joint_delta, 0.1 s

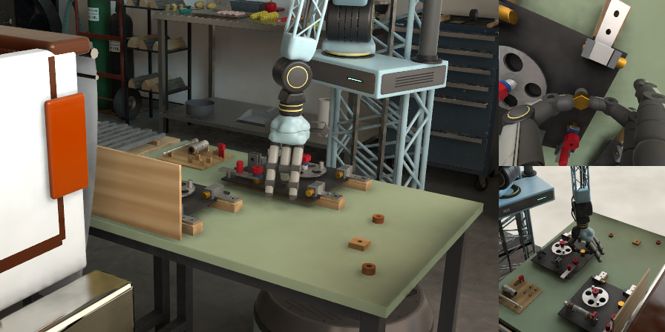R joints -40 40 -14 133 51 13 -60, 463 211 46, -1 1 -100, 79 62 0, 20, tips 0 -24 157, 30 99 175, 0 19 159, -30 99 175. Torso joints 572. Base. Camera 1646 1548 674, -59 -75 -32, -79 61 2

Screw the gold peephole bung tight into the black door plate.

R507504508499503494496485t500507496i500500500m500487494r500500500 B500500500
